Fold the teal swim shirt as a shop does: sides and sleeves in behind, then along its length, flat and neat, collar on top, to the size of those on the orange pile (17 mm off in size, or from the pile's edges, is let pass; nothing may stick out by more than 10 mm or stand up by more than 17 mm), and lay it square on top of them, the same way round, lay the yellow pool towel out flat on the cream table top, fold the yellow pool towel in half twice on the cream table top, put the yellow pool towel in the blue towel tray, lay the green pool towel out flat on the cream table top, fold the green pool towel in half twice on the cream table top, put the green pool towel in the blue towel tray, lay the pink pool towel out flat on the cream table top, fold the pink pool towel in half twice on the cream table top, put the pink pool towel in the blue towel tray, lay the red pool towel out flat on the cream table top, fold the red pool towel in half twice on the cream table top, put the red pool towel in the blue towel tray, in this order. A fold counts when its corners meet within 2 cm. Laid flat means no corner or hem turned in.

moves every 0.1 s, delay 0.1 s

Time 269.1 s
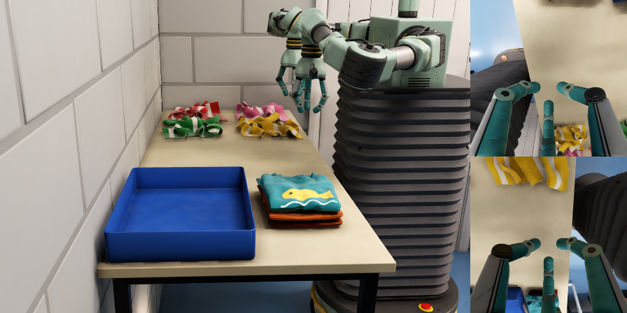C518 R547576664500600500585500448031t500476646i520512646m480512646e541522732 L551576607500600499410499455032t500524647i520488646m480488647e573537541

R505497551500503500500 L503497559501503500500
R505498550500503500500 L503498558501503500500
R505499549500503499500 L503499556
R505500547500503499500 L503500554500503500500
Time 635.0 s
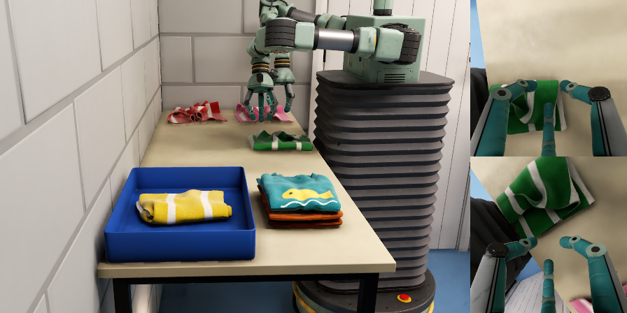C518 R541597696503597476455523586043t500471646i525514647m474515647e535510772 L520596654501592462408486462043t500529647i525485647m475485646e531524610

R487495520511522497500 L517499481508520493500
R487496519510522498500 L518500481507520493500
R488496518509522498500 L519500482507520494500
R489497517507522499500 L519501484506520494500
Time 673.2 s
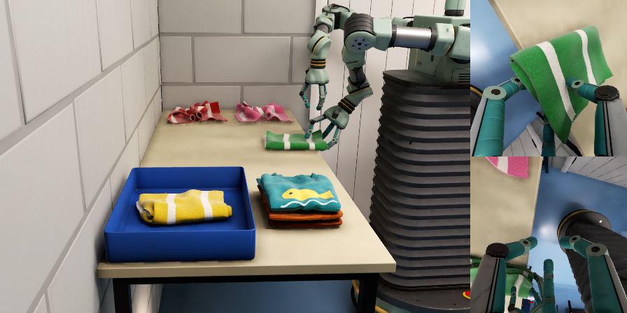C518 R578601727500600500597500474042t500471646i525514647m475514646e603517788 L571622671438578491422437491057t500539647i532482647m470483647e593523632

L500497499t500494500i495503500m505503500
Lt500494500i495503500m505503500
L500498499t500494500i495503500m505503500
L500498499t500494500i495503500m505503500
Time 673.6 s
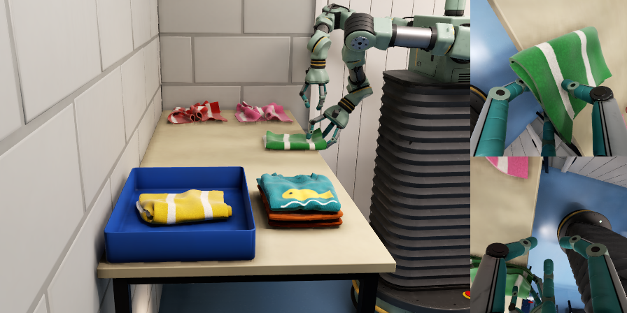C518 R578601727500600500597500474042t500471646i525514647m475514646e603517788 L571622670438578491422437491044t500531647i526485647m476486647e593523632

Lt500494500i495503500m506503500
Lt500494500i495503500m506503500
Lt500494500i495503500m506503500
Lt500494500i495503500m506504499
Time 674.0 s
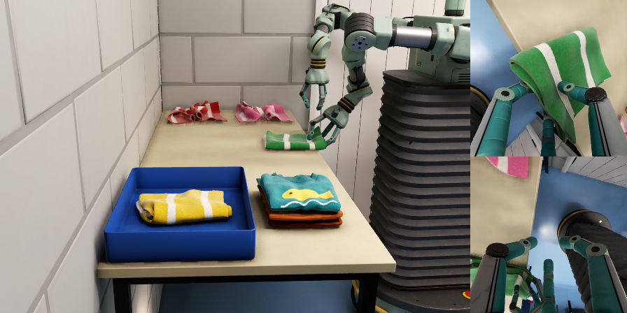C518 R578601727500600500597500474042t500471646i525514647m475514646e603517788 L571622670438578491422437491031t500525647i521488647m481488648e593523632

Lt500494500i495503500m506505499
Lt500493499i495503499m506505498
Lt500492499i494503499m506505499
Lt500496498i494503499m506506498
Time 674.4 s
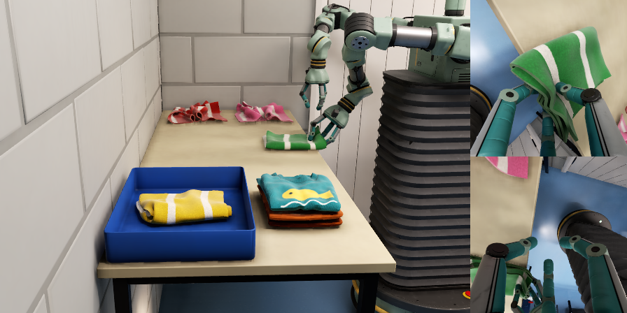C518 R578601727500600500597500474042t500471646i525514647m475514646e603517788 L571622671438578491422438491023t500521648i516491647m485489648e593523632

Lm506506499
Lt500498498i494504499m507507498
Li494504499m507507498
L500499499500500500500i493504499m508507498
Lt500497499i495503498m508507497
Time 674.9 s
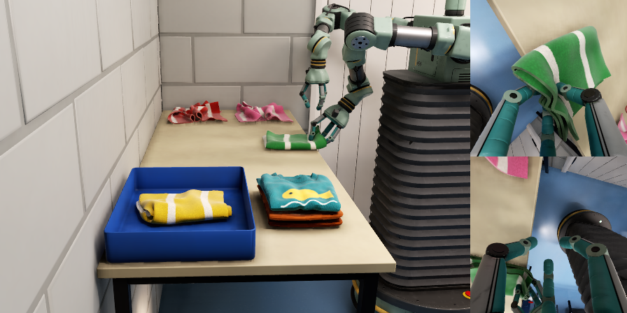C518 R578601727500600500597500474042t500471646i525514647m475514646e603517788 L571621671438578491422438491019t500521648i513492648m487490649e593523632

Lt500496498i495503497m506506496
Lt500489496i487508492m514511491
Lt500483492i479512487m522515485
Lt500480491i476513484m525517483
Lt500482491
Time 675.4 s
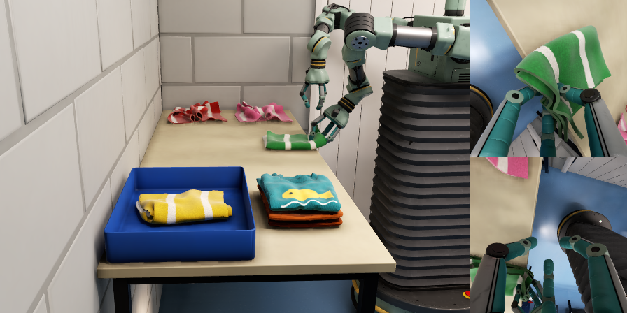C518 R578601727500600500597500474042t500471646i525514647m475514646e603517787 L571621671438578491422438491013t500519647i511495647m489493648e593522632

hold
L501500499m523514484
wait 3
R501498499 L502495499
R500497499 L502491499500500501500
